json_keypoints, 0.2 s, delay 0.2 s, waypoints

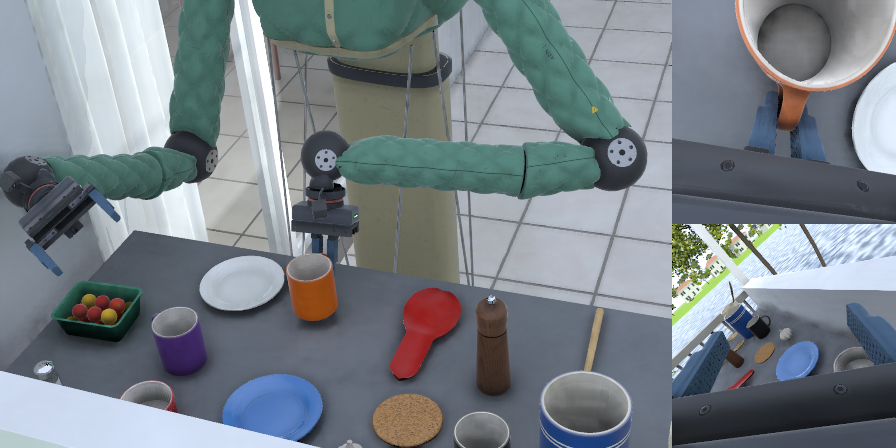R 836 -36 278, 40 91 -7, 83 -40 -39, 110. L 532 196 57, 38 8 -92, 18 -98 -1, 13. Camera 1706 1003 1154, -69 -45 -57, -48 87 -11
{"right": {"points": [787.6, -145.0, 287.1, 782.1, -9.7, 303.5, 890.1, -61.6, 253.2]}, "left": {"points": [486.5, 186.7, 168.1, 535.0, 179.6, 57.4, 529.2, 211.9, 57.6]}}

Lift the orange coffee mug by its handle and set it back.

{"right": {"points": [787.4, -145.8, 287.0, 781.9, -10.4, 303.5, 890.0, -62.3, 253.3]}, "left": {"points": [486.6, 186.0, 145.3, 533.6, 185.1, 34.4, 530.1, 204.8, 34.6]}}
